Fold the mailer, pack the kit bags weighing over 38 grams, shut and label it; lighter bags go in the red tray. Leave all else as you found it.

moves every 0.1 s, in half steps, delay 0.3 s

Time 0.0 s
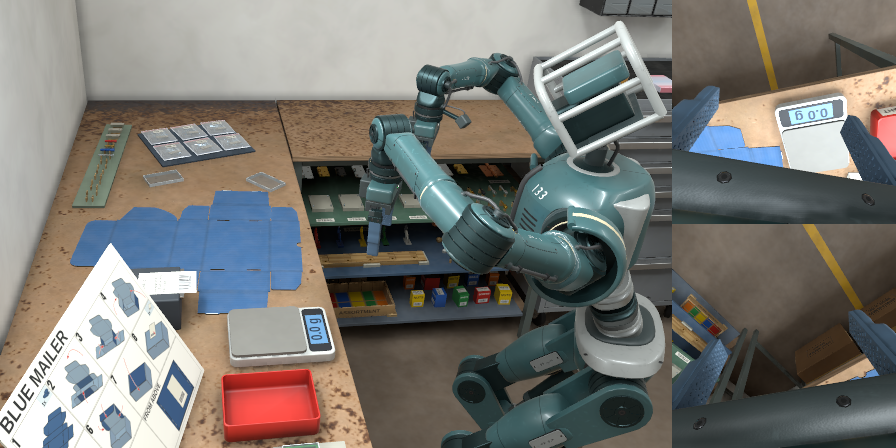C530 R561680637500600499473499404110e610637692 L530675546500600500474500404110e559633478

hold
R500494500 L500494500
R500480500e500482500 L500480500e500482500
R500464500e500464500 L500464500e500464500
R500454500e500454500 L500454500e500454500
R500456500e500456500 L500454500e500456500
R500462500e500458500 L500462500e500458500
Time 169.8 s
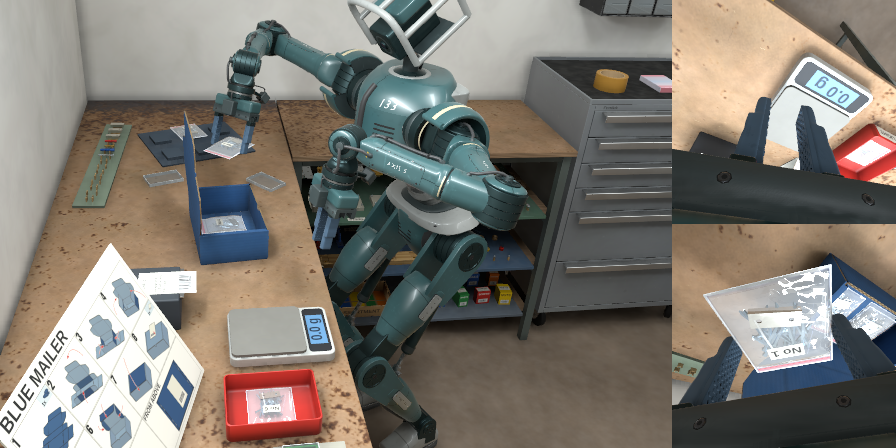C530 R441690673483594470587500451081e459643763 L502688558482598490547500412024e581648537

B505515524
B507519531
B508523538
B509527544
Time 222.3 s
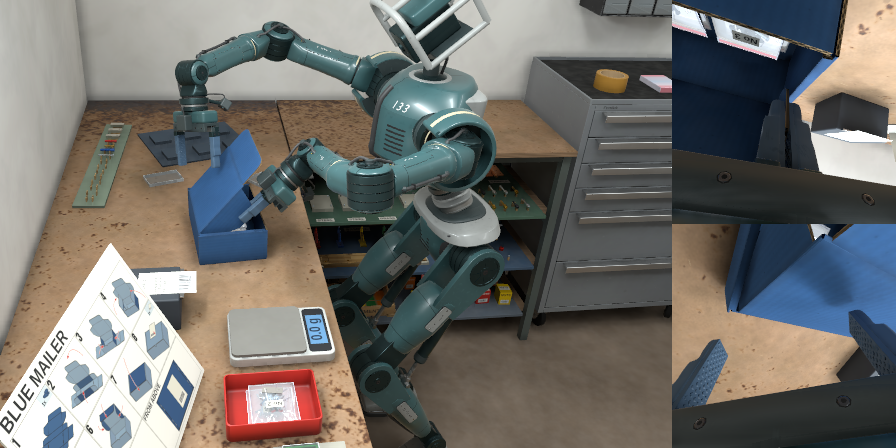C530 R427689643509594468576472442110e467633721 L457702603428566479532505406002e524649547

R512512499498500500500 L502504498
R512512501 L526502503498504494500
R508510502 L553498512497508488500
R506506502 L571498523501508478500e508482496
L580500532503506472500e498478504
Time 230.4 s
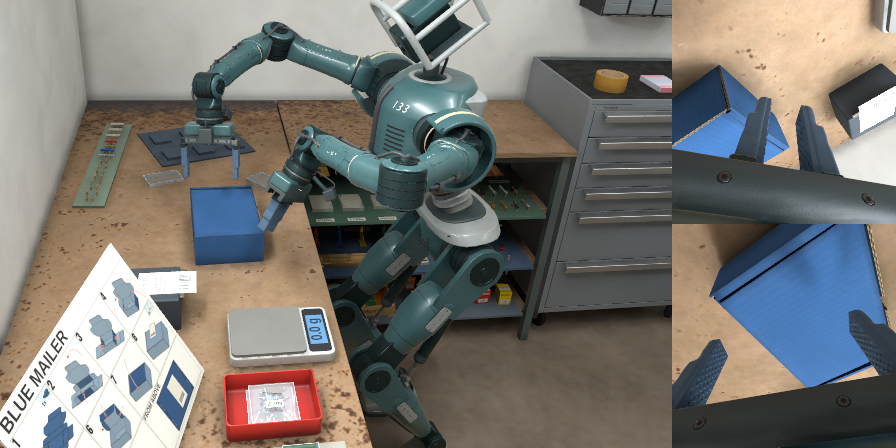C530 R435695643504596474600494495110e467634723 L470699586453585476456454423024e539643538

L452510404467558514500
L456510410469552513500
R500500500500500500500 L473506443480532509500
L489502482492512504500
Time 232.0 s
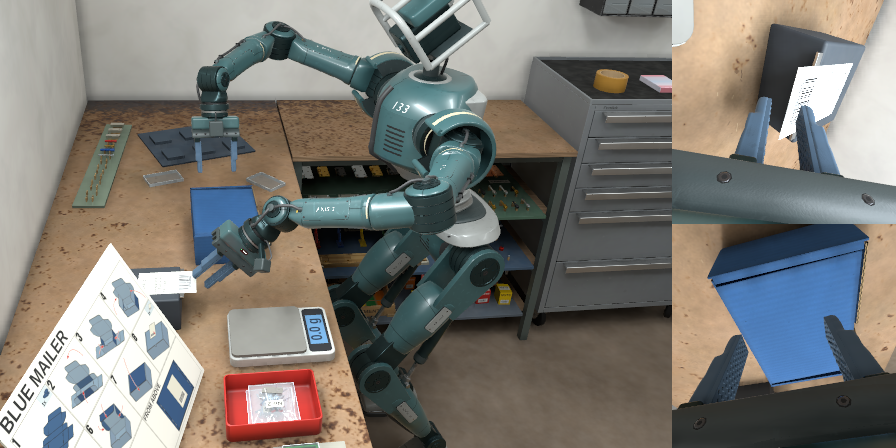C530 R438693645506595470598500521065e467635729 L441708550427567487434426488024e549649532

R500500500500500500462
hold
hold
hold
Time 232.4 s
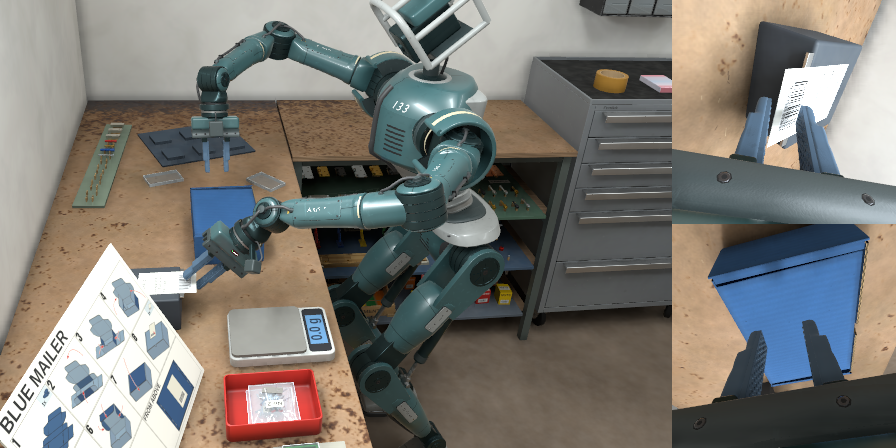C530 R437693645506595470598500521034e467635729 L438709550427567487434426488024e546649533

L500498500500500500476
L502496500
L502492498498498500500
L502490498
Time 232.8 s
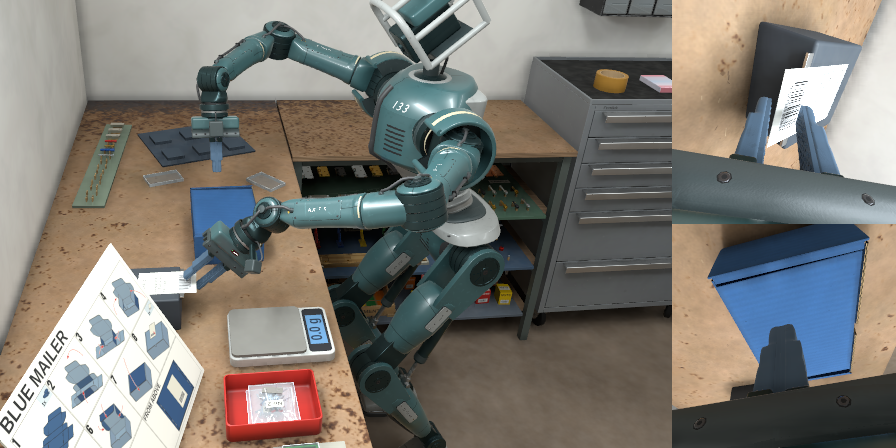C530 R438693645506595470598500521000e467635729 L438709550427567487434426488024e546649533

L500496498
L504508498
L504502498
L502482498
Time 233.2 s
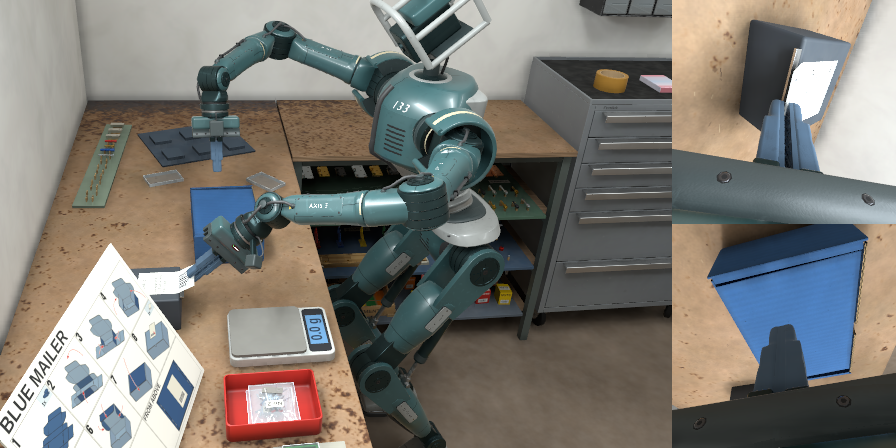C530 R438692645506595470598500521000e467634729 L438705549426566486435425489002e547648533

L502458498
L496434500
L492432502
L490436500
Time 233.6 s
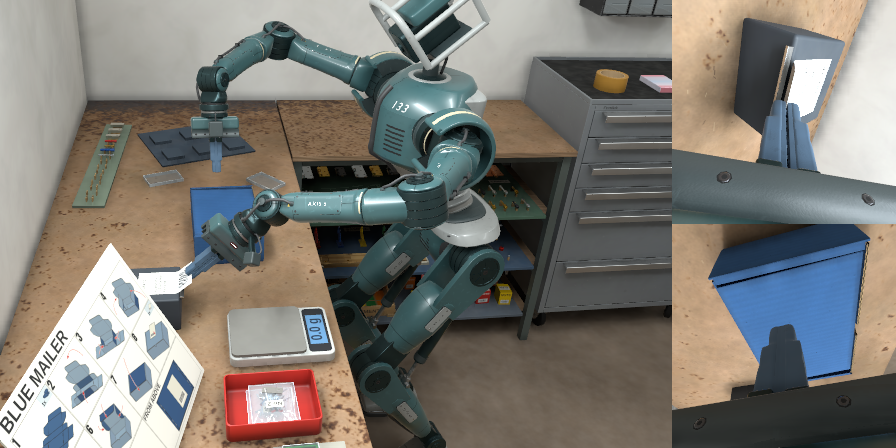C530 R437693645506595470598500521000e467635729 L437703549426566486435425488000e547648533

L492438498
L494442510e498474506
L499454530e494474508
L505472558e486478511
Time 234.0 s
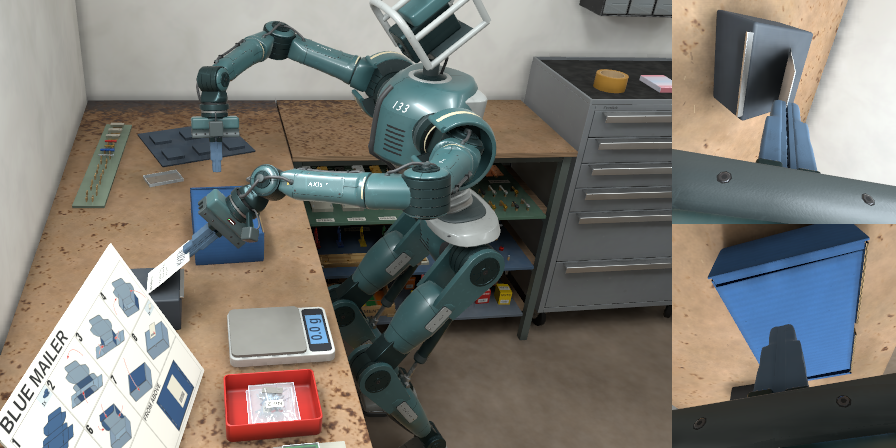C530 R437693645506595470598500521000e467635729 L436689549427567486434426488000e547642534

L508488580e482484511
L510498596500498500500e473484515
L513502604e463484522
L515502605e459484526
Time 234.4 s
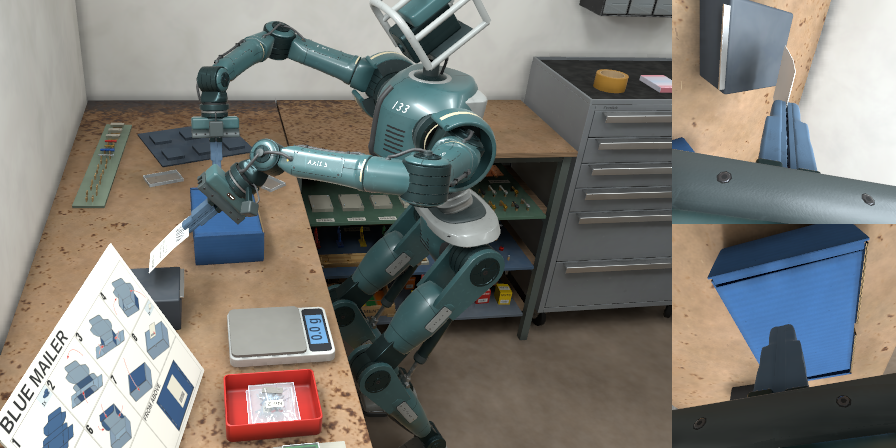C530 R438693645506595470598500521000e467635729 L436679555427567486434426488000e546637536

L515504605e453482532
L515504605500498500500
L515504605
L515506605
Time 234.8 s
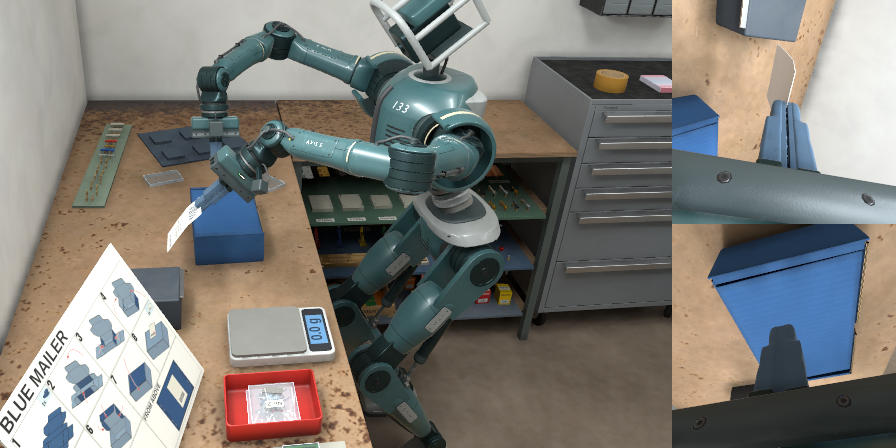C530 R438693645506595470598500521000e467635729 L439679577427567485434426487000e539634540

L515504605
L515504605500498500500e441480567
L513502606e443480573
L513502606e445486577
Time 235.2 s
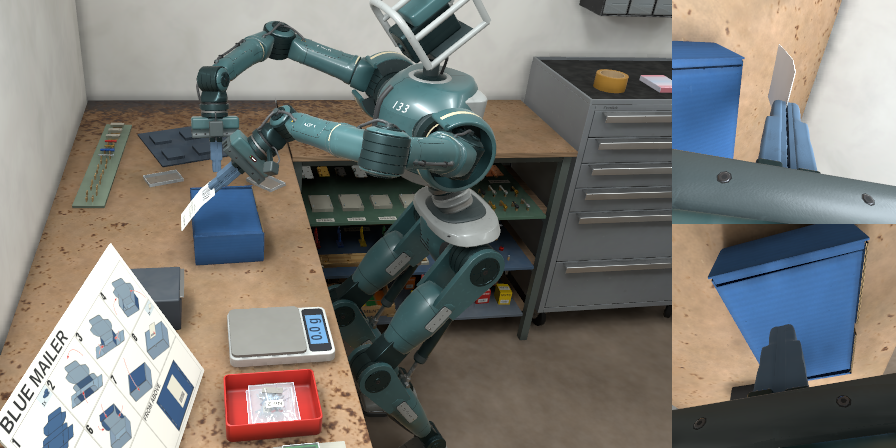C530 R437693645506595470598500521000e467635729 L442680600427567485434426487000e527631549

L512504598e453490574
L509502560e472496549
L503500520
L500500500
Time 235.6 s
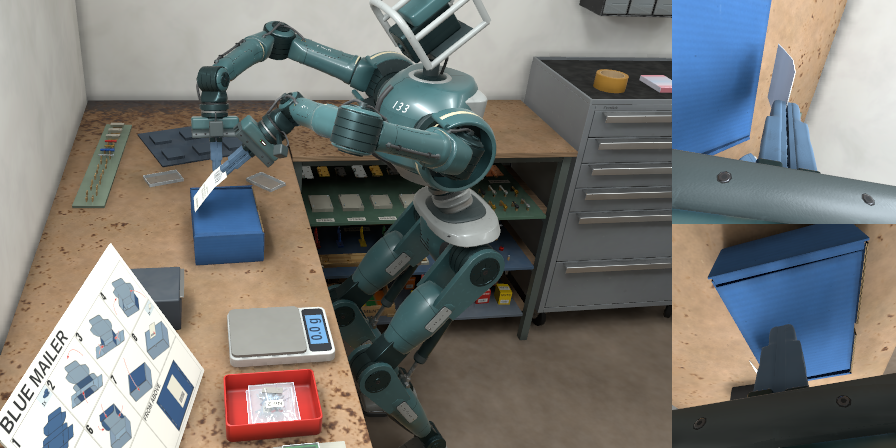C530 R438693645506595470598500521000e467635729 L445681623427567484435426486000e514627564

hold
R500502498 L500504500
R503516480 L502522504
R506530466 L504544506502498500500
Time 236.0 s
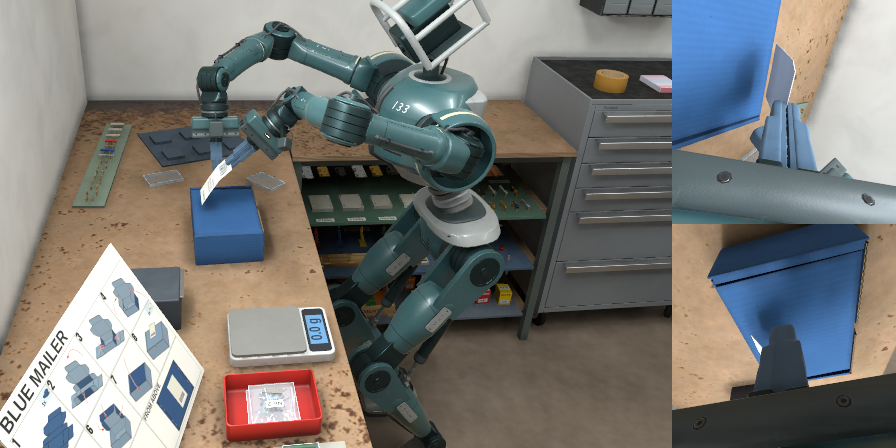C530 R438693645506595470598500521000e467635729 L446681631427567484435426486000e511627571

R507524472 L516556507
R502508490 L530560509
L531558511500502500500
R502500496 L522556507
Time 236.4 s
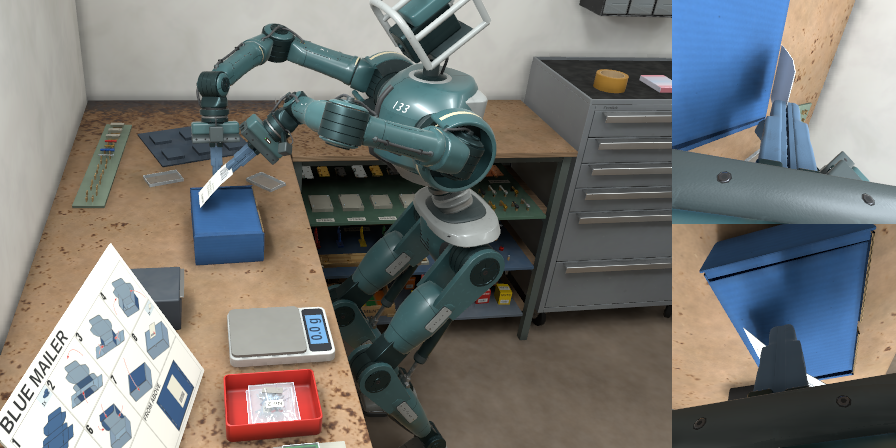C530 R438695643506595470598500521000e466636725 L446684631427567484435426486000e510629571

R507514472 L514550503e488522511
R512530447 L508542502e490518510
R513544441 L504524500
R512550449
